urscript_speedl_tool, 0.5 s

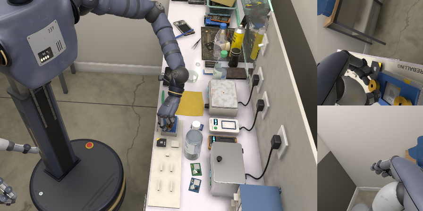R -290 597 351, 83 54 -13, -13 -3 -99, 96, tips 15 -12 123, 21 106 124, 4 106 125, -13 107 122, -28 104 102. L 50 1035 832, 22 95 -23, 70 2 72, 16, tips 16 -31 124, 24 -63 125, 6 -62 125, -11 -43 56, -22 -42 51. Base. Camera 1097, 0 74 68, 100 -1 0

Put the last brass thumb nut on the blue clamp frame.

speedl(in_tool([0.000, 0.000, 0.000, 0.00, 0.00, 0.00]), a=5) # right
rq_move(0) # right
set_thumb([0.000, 0.000, 0.000]) # right
set_index([0.000, 0.000, 0.000]) # right
set_middle([0.000, 0.000, 0.000]) # right
set_ring([0.000, 0.000, 0.000]) # right
set_little([0.000, 0.000, 0.000]) # right
speedl(in_tool([-0.001, 0.002, 0.000, 0.54, 0.05, 1.61]), a=5) # left
rq_move(252) # left
set_thumb([-0.003, -0.001, 0.000]) # left
set_index([-0.001, 0.002, 0.000]) # left
set_middle([0.000, 0.000, 0.000]) # left
set_ring([0.000, 0.000, 0.000]) # left
set_little([0.000, 0.000, 0.000]) # left
set_base([0.000, 0.000, 0.000])
